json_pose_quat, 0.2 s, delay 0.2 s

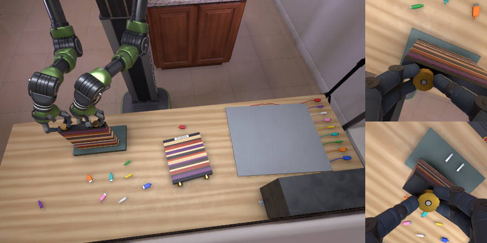R 639 -205 1130, -1 1 -100, -73 69 1, 17, tips 0 -17 143, 12 18 145, -12 18 146. L 633 -65 1130, 0 1 -100, 33 -94 -1, 17, tips 0 17 143, 12 -17 145, -12 -18 146. Base. Camera 1074 296 1923, -47 3 -88, 7 100 0
{"right": {"position": [0.639, -0.205, 1.130], "rotation": [0.001, 0.396, -0.918, -0.007], "gripper": 0.017, "thumb": [0.000, -0.017, 0.143], "index": [0.012, 0.018, 0.145], "middle": [-0.012, 0.018, 0.146]}, "left": {"position": [0.633, -0.065, 1.130], "rotation": [0.007, -0.986, -0.166, -0.001], "gripper": 0.017, "thumb": [0.000, 0.017, 0.143], "index": [0.012, -0.017, 0.145], "middle": [-0.012, -0.018, 0.146]}, "base": [0.000, 0.000, 0.000]}

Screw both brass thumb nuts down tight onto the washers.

{"right": {"position": [0.640, -0.205, 1.130], "rotation": [0.001, 0.016, -1.000, -0.002], "gripper": 0.003, "thumb": [0.000, 0.005, 0.133], "index": [0.012, 0.000, 0.139], "middle": [-0.012, -0.001, 0.139]}, "left": {"position": [0.633, -0.064, 1.131], "rotation": [0.000, -0.975, 0.220, 0.003], "gripper": 0.002, "thumb": [0.000, -0.004, 0.134], "index": [0.012, 0.002, 0.138], "middle": [-0.012, 0.000, 0.139]}}
